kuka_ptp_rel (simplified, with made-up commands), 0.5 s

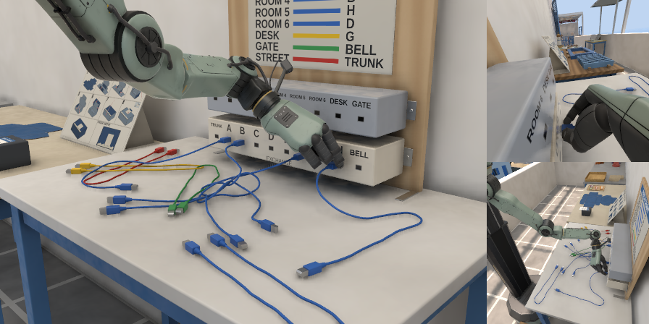R joints -27 38 45 -51 -82 149, 766 133 80, 64 -9 -76, -18 -98 -4, 0, tips 15 46 146, 21 72 150, 8 54 76, -13 52 67. Torso joints 757. Base. Camera 49 -609 366, 53 80 -27, 83 -56 -2

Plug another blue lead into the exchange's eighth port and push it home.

PTP_REL {A1 -0.38, A2 -4.14, A3 7.91, A4 0.36, A5 -2.26, A6 -2.95}
